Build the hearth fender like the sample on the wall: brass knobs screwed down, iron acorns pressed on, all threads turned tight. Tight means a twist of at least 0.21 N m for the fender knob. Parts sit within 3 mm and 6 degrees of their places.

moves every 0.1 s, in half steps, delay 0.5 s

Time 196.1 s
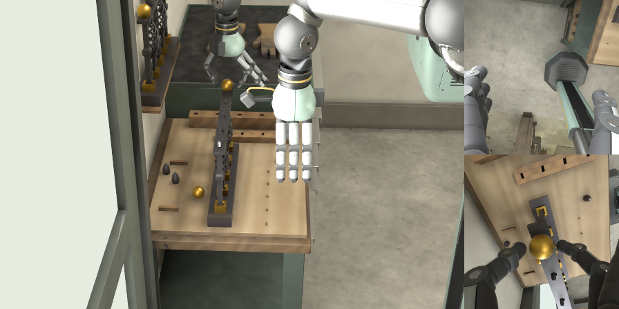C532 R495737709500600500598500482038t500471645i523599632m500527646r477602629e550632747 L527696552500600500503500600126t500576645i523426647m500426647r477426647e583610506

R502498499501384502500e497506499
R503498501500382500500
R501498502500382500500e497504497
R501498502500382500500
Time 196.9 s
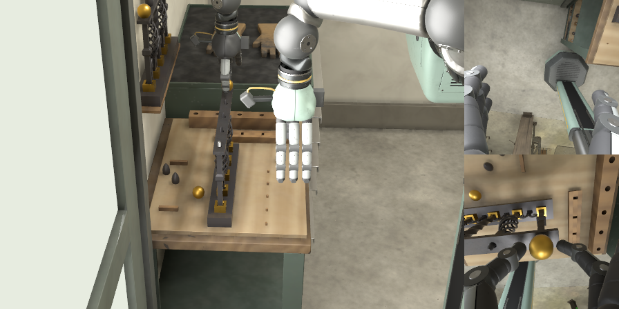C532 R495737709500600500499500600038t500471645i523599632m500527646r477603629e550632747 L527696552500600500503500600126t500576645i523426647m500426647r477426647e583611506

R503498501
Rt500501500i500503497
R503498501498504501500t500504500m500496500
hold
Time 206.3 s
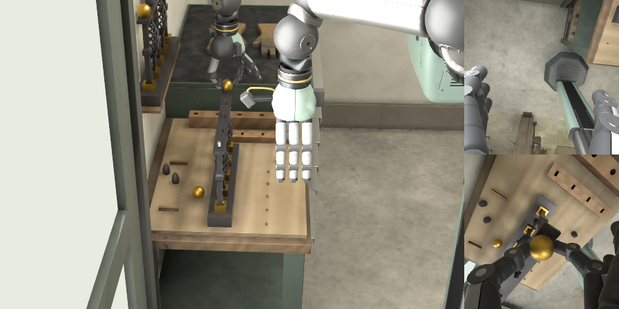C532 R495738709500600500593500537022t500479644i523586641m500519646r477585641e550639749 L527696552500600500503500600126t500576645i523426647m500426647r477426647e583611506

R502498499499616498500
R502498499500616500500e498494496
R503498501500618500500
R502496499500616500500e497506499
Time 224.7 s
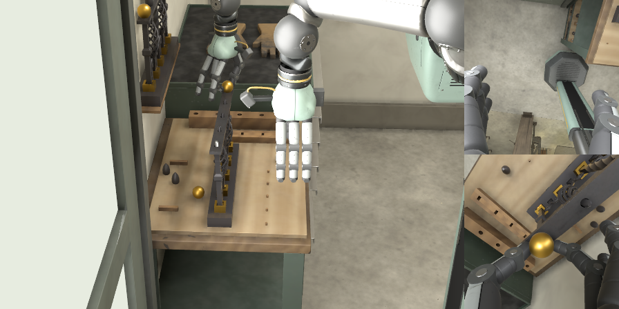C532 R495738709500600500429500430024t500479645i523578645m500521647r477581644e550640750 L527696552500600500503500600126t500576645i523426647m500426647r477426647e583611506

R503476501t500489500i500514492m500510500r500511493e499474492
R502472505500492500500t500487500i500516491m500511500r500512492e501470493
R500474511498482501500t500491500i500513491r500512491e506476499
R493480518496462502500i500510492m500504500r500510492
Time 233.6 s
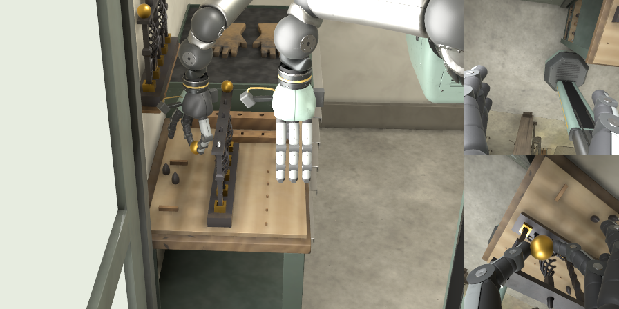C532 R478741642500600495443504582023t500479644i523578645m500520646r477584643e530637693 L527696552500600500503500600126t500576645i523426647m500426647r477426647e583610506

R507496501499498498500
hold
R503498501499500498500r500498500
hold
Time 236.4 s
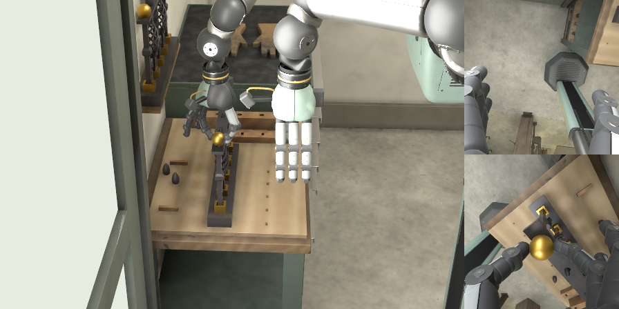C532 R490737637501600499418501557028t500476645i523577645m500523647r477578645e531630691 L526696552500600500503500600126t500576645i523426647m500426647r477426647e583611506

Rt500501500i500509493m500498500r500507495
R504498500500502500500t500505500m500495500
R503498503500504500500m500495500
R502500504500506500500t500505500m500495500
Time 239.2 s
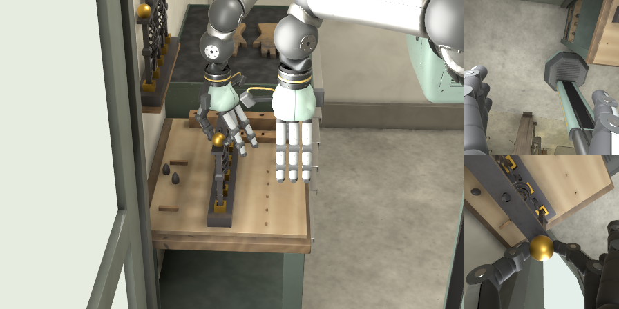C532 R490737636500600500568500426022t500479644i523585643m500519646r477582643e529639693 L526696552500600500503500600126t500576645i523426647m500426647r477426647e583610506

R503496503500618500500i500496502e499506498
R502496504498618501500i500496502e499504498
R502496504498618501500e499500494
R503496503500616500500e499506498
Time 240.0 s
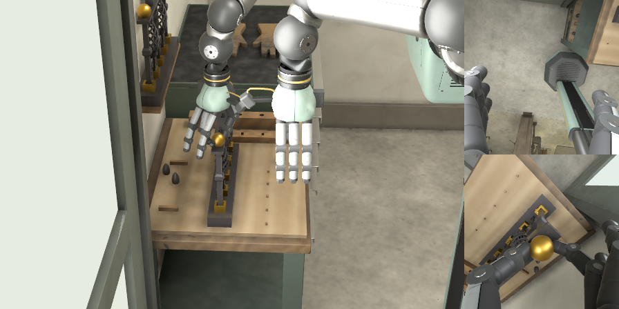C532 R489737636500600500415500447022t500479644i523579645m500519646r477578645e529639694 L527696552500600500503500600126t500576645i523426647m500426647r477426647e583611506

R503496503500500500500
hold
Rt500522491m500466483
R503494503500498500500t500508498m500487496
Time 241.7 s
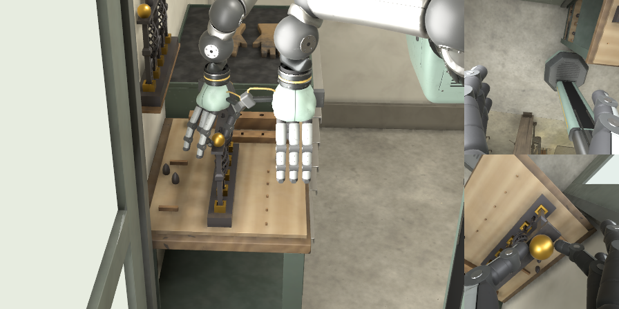C532 R489737636500600500435500424033t500473644i523578645m500525646r477578645e530635692 L527696552500600500503500600126t500576645i523426647m500426647r477426647e583611506

R502500504499382498500r500506495e512472473
R502500505501382497500
R504498505500386500500i500501499e508484479
R505498502500388500500r500501499e502498495
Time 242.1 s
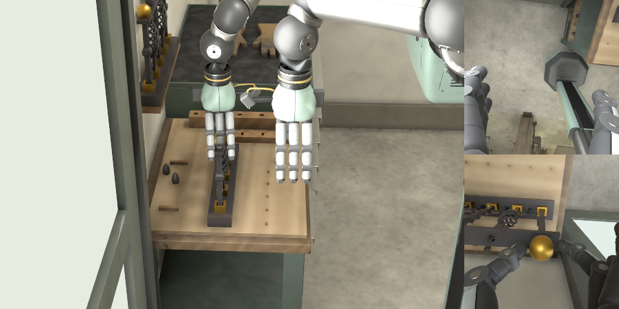C532 R490737636500600500518500402037t500472645i523592637m500526647r477592637e532628689 L527696552500600500503500600126t500576645i523426647m500426647r477426647e583611506

R502498504500388500500e497506499
R502498504499390498500e499502494
R502498504499388498500e501500493
R501498502500388500500e498506496
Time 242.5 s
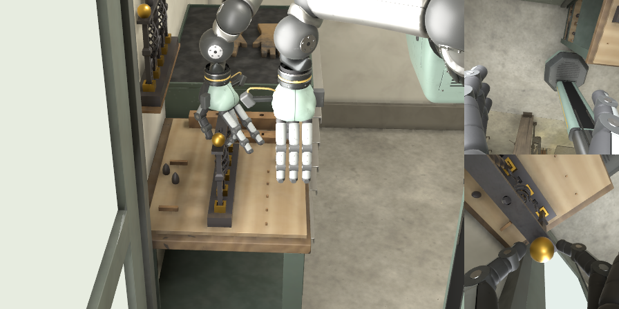C532 R490737636500600501592500460037t500471645i523601631m500526647r477602630e535620683 L527696552500600500503500600126t500576645i523426647m500426647r477426647e583610506

R503498501500388500500e497506499
R503498503500388500500e499504498
R502498504500390500500e500502496
R502498504499390498500e500502496
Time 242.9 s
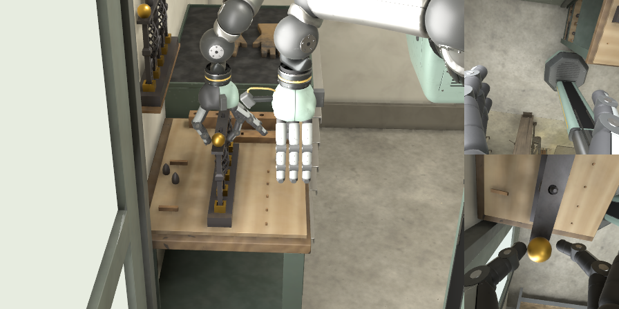C532 R490737637500600500595500532037t500471645i523601631m500526647r477602629e535620683 L527696552500600500503500600126t500576645i523426647m500426647r477426647e583610506

R501498502499390498500e498504496
R503500501500390500500e497506499
R503498501500388500500e497506499
R503498503499388498500
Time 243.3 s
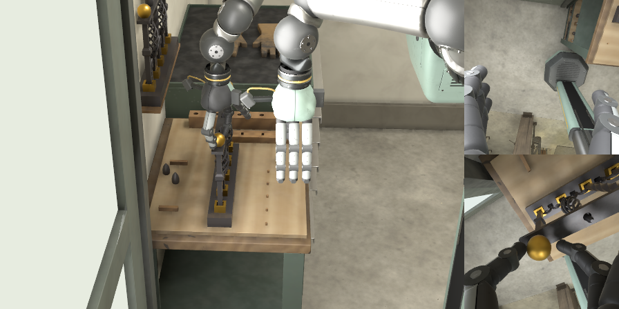C532 R490737637500600501539500592037t500471645i523601631m500526647r477602629e536620683 L527696552500600500503500600126t500576645i523426647m500426647r477426647e583611506

R502498504499406498500
R503498501500448500500
R503498501500484500500
R503498503
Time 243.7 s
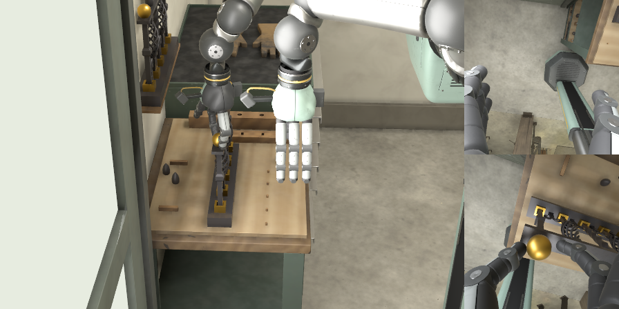C532 R489737637500600500459499591037t500471645i523601631m500526647r477602629e536620683 L527696552500600500503500600126t500576645i523426647m500426647r477426647e583610506

hold
Rt500503500m500497500
R502498504500504500500t500505500m500495500
R503498501500506500500t500505500
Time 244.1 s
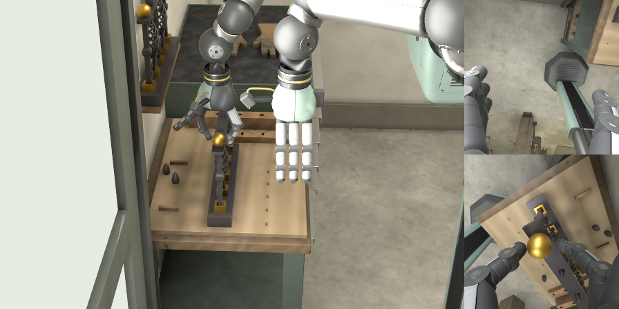C532 R489737636500600500412500548037t500471645i523601630m500526647r477602629e537618681 L527696552500600500503500600126t500576645i523426647m500426647r477426647e583610506

R503498501500506500500t500505500m500495500
R503498501498506501500t500505500m500495500
R503500503498506501500t500503499m500496499
R503500501500522500500t500514495i500499501m500479491r500496503e489524514
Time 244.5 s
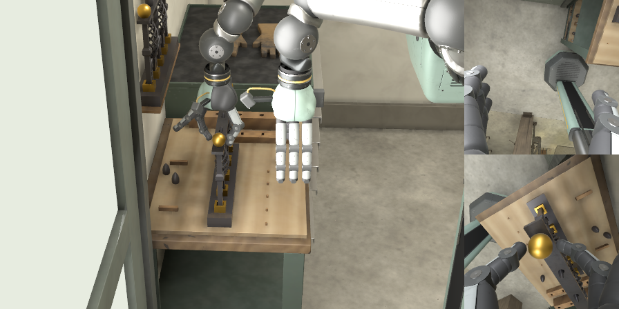C532 R489737637500600500412500547035t500473645i523601630m500525647r477602629e537618681 L527696552500600500503500600126t500576645i523426647m500426647r477426647e583610506

R502500499501564502500t500525489i500496503m500463481r500494505e477548532
R501498502501600502500t500530485i500493505m500457474r500494505
R502496504500614500500i500493505r500494505
R503496501499616503500t500530485i500493505r500494505
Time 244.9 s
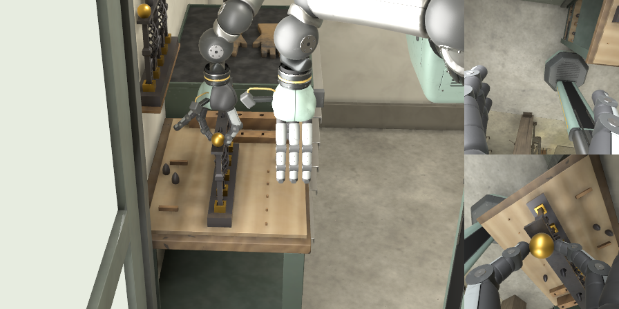C532 R489737636500600500414500552027t500477645i523601630m500522647r477602629e536618682 L527696552500600500503500600126t500576645i523426647m500426647r477426647e583610506

R504496500499618503500i500493504r500493505
R504496500500618500500i500493504r500493504
R503496503500618500500i500493504r500493504
R503496501500616500500i500493504r500493504
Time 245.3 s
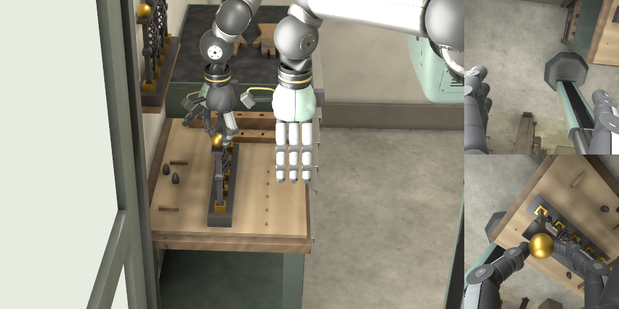C532 R490737636500600500444500583023t500478644i523597634m500519646r477597633e533625687 L527696552500600500503500600126t500576645i523426647m500426647r477426647e583610506

R503494501498618501500i500494503r500493504e495526509
R503494503499618503500i500494503r500493503
R503496503501618502500e498514501
R503496503500618500500i500497502r500496502e499504494
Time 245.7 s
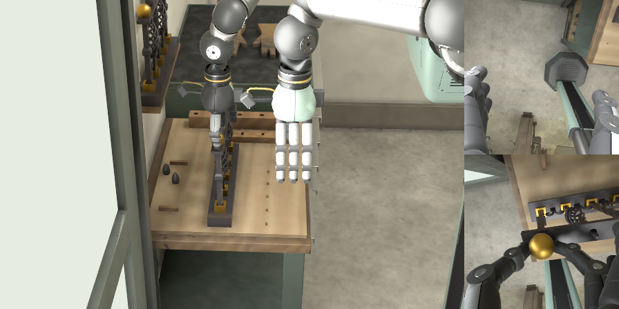C532 R490737636500600500528500596023t500479644i523588640m500519646r477589639e531633691 L527696552500600500503500600126t500576645i523426647m500426647r477426647e583610506

R503496503500618500500e500500496
R503496503500618500500e499502494
R502496504500618500500e500500496
R501496502498616501500e500500496
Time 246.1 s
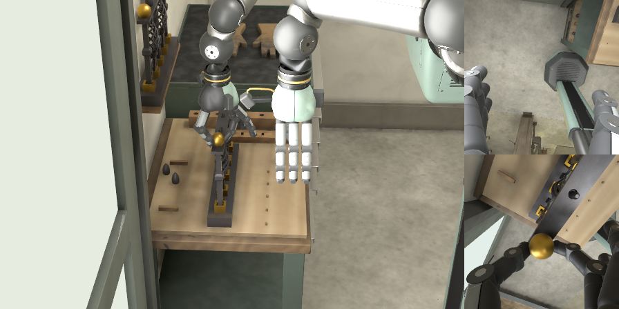C532 R490738636500600500595500531023t500479644i523580644m500519646r477580644e529639694 L526696552500600500503500600126t500576645i523426647m500426647r477426647e583611506

R503494501499618503500e499502494
R503494501500618500500e500498491
R503496501500616500500e500498491
R503494501500616500500e500500496
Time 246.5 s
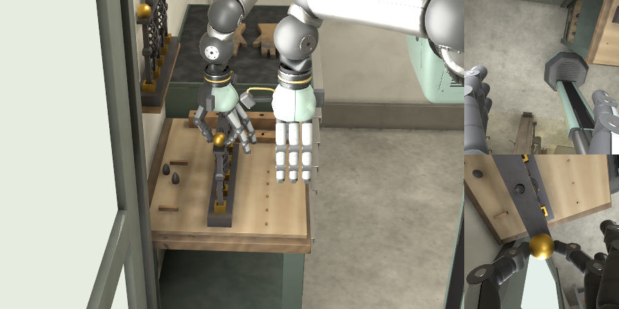C532 R490738636500600500589500455023t500479644i523578645m500519646r477578645e529640694 L527696552500600500503500600126t500576645i523426647m500426647r477426647e583610506

R505494502500618500500e499502494
R503496503498618501500e498506496
R503496501499618503500e500498496
R503494501500618500500
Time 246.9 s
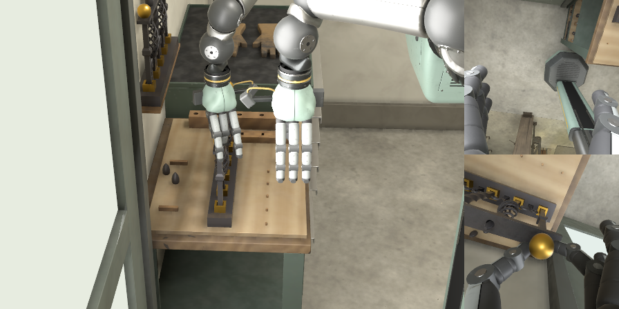C532 R489738636500600500512500401023t500479644i523578645m500519646r477577646e529639693 L526696552500600500503500600126t500576645i523426647m500426647r477426647e583611506

R502494499500616500500e497520499
R502494499498600501500
R502494499498556501500
hold
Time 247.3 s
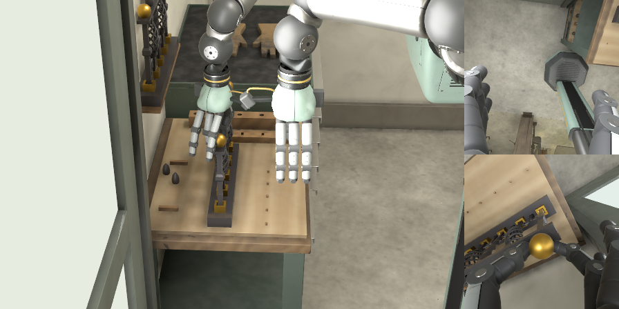C532 R489738637500600500432500427023t500479644i523578645m500519646r477577646e529639694 L526696552500600500503500600126t500576645i523426647m500426647r477426647e583611506

hold
R504494498501496502500t500526489m500463480e501490493
R504492498500494500500t500511496m500483494e502482490
R502492499500494500500t500499500m500499500e502484490
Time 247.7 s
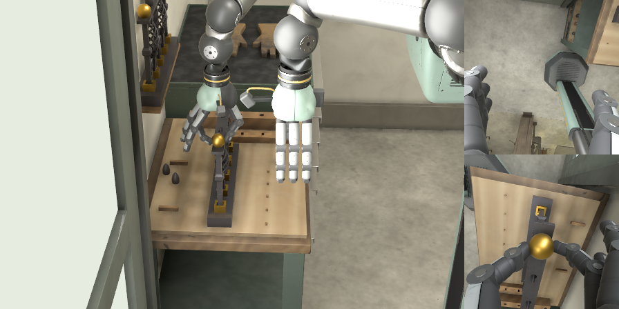C532 R489738637500600500401500490023t500479644i523578645m500519646r477577646e529643695 L527696552500600500503500600126t500576645i523426647m500426647r477426647e583611506

R502494499500486500500m500500499e502486490
R504496500500446500500m500500499
R505498502500406500500t500500499m500500499
R503498503500390500500t500499500m500501500e505474487
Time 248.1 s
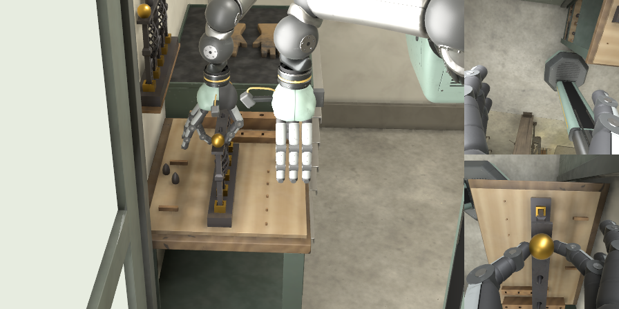C532 R489738637500600500400500497023t500479644i523578645m500519646r477577646e529643695 L527696552500600500503500600126t500576645i523426647m500426647r477426647e583611506

R503498503500386500500t500496500i500506497m500504500r500506497
R504500505500384500500t500495500i500514492m500505500r500514492
R504500505500384500500t500496500i500517490r500517490
R503498503500384500500t500498500i500513491m500502500r500513491
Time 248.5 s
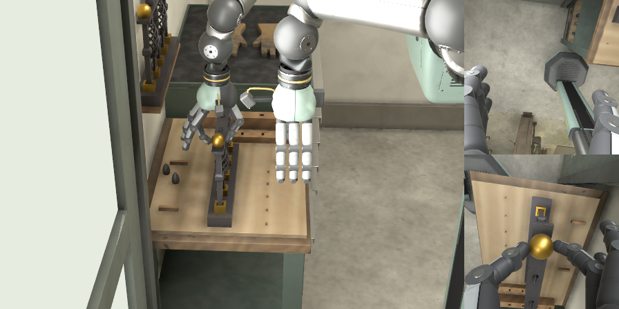C532 R489737636500600500402500478028t500476645i523578645m500522646r477577646e529639693 L527696552500600500503500600126t500576645i523426647m500426647r477426647e583611506

R503498503502382499500i500511491r500511492e509472476
R503498503502384499500i500508494r500508494
R503498503500384500500i500506495e512468473
R504500505499384498500r500504497
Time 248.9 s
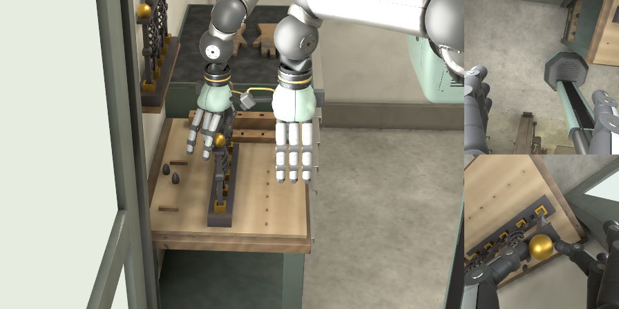C532 R490737636500600500452500412034t500473645i523584643m500525646r477583643e531633691 L527696552500600500503500600126t500576645i523426647m500426647r477426647e583610506

R504498505499384498500i500501499
R504498505500384500500
R502498504500388500500e503496488
R502498504500388500500e497508497
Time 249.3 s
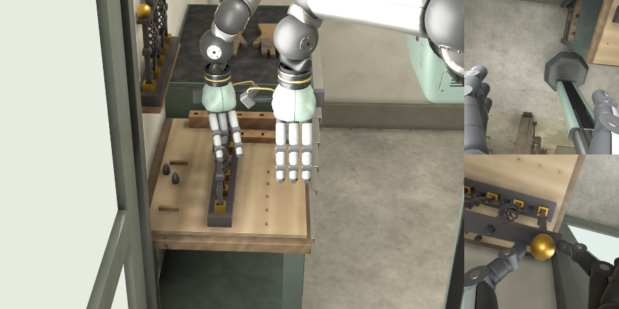C532 R490737636500600501536501407038t500471645i523599632m500527646r477599632e533627688 L527696552500600500503500600126t500576645i523426647m500426647r477426647e583610506

R502500504499390498500e496508502
R502498504500388500500e497506499
R503498503500388500500e498504496
R503498503500388500500e500502496
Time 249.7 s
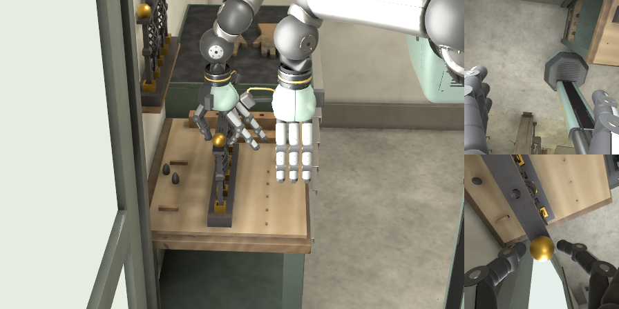C532 R490737636500600500598500478038t500471645i523602629m500527646r477603629e536620683 L527696552500600500503500600126t500576645i523426647m500426647r477426647e583610506

R503498501500388500500e500502496
R503498501499388498500e498506496
R501498502499390498500e500502496
R502498504500390500500e497506499
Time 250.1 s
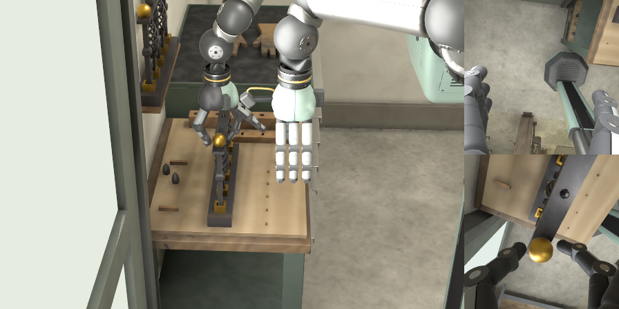C532 R490737637500600500587500549038t500471645i523602629m500527646r477603629e535621684 L526696552500600500503500600126t500576645i523426647m500426647r477426647e583610506

R502498504500390500500e500502496
R503498503500386500500e501500493
R503498501500386500500
R503498501499402498500
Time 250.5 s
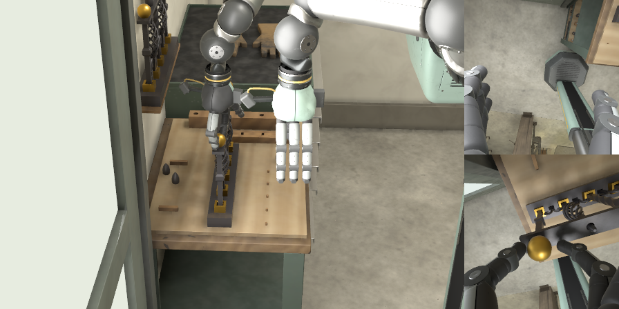C532 R490737636500600500521500598038t500471645i523602629m500527646r477603629e535621683 L527696552500600500503500600126t500576645i523426647m500426647r477426647e583610506

R503498503499446498500
R502498504500484500500
R502500504
hold
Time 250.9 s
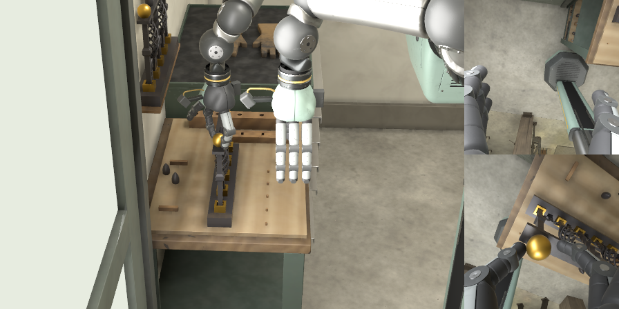C532 R490737637500600500442499582038t500471645i523602629m500527646r477603629e536620683 L527696552500600500503500600126t500576645i523426647m500426647r477426647e583611506

hold
R503498501500502500500
R504498500500504500500t500504500m500496500e493512505
R504498500498506501500e491514510
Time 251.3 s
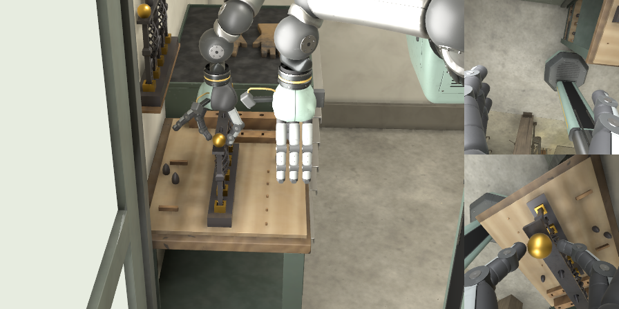C532 R489737636500600500412500547038t500471645i523602629m500527646r477603629e537618680 L527696551500600500503500600126t500576645i523426647m500426647r477426647e583611506

R502498504498506501500t500504500m500496500e493512510
R502500504500506500500t500504500m500496500e495512502
R502500504500514500500t500504500m500496500e494514501
R502500499501552502500t500504500m500496500e486530517
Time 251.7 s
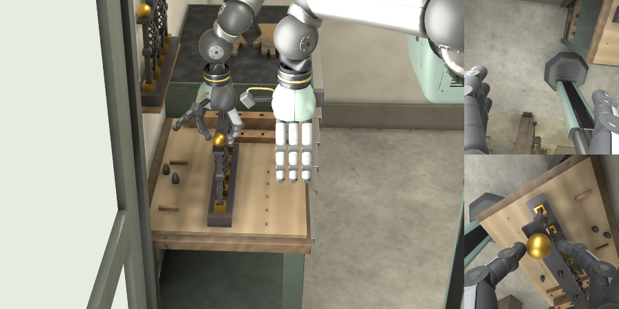C532 R489737637500600500412500548038t500471645i523602629m500527646r477603629e537618680 L527696552500600500503500600126t500576645i523426647m500426647r477426647e583611506

R503498501501592502500t500499500m500499500
R503498503500612500500t500510497i500498502m500484494r500498501
R503498503498616501500t500522491i500494505m500467484r500496504
R503498501499618503500t500531485i500494505m500458474r500494505
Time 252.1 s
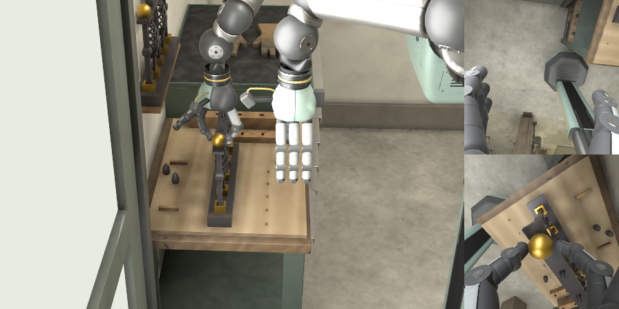C532 R489737637500600500414500551030t500475645i523602629m500523646r477603629e536620682 L527696552500600500503500600126t500576645i523426647m500426647r477426647e583610506

R503496501501618502500i500494505m500459475r500494505
R504494500500616500500t500530485i500494505m500458475r500494505
R503494501498616501500i500493505r500494505
R503494501498618501500i500493505r500493505e495524502
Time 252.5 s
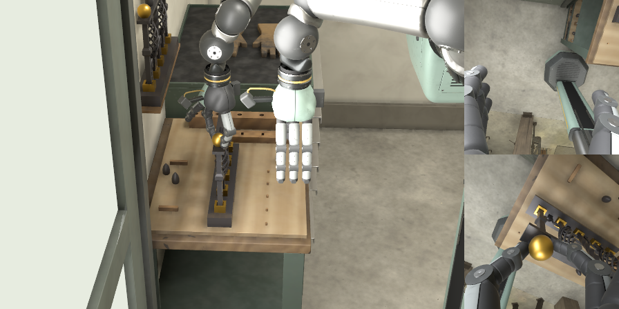C532 R489738637500600500467500594025t500477645i523602630m500520646r477601631e532628689 L527696552500600500503500600126t500576645i523426647m500426647r477426647e583610506

R503494501498616501500t500529486i500493504r500495503
R502494499501616502500i500494504r500497502
R502494499500618500500i500495503r500497502e497516499
R504494500498616501500i500495503r500496503e498506496
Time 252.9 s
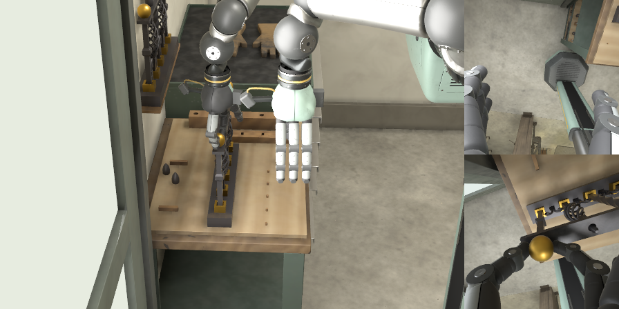C532 R490738637500600500552500586023t500478644i523594636m500519646r477595636e530635693 L526696552500600500503500600126t500576645i523426647m500426647r477426647e583610506

R503494501499616503500i500498501r500497502e499502498
R503494501501618502500i500498501r500500499e500500496
R502494499500618500500e501496493
R502494499498618501500e500500496
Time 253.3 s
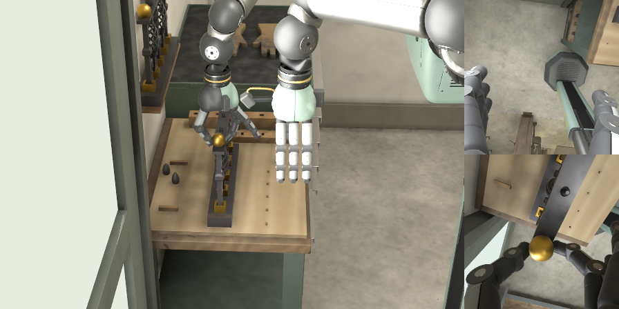C532 R490738637500600501597500526023t500478644i523587641m500519646r477589640e529639694 L527696552500600500503500600126t500576645i523426647m500426647r477426647e583611506

R503494501499618503500e499500494
R503494503500616500500e500496491
R503494501500618500500e499504494
R503494501500618500500e499502494
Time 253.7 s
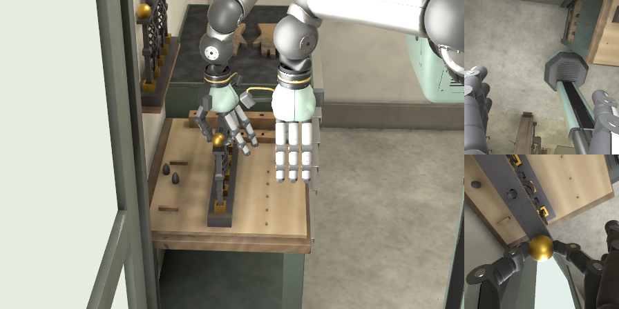C532 R490738637500600501575500434023t500478644i523583643m500519646r477584643e529640694 L527696552500600500503500600126t500576645i523426647m500426647r477426647e583611506

R503494501500616500500e500500496
R502494504501616502500e500500496
R503494503501618502500e500500496
R503494503500620500500e499504494
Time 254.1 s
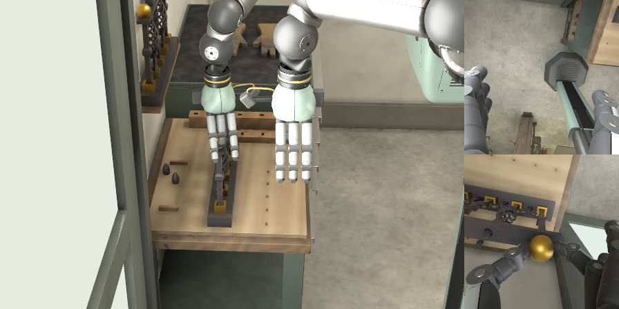C532 R489738636500600500497500400023t500478644i523583643m500519646r477583644e529640694 L526696552500600500503500600126t500576645i523426647m500426647r477426647e583611506

R503494503498610501500
R503494503498568501500
R503494503500524500500
hold
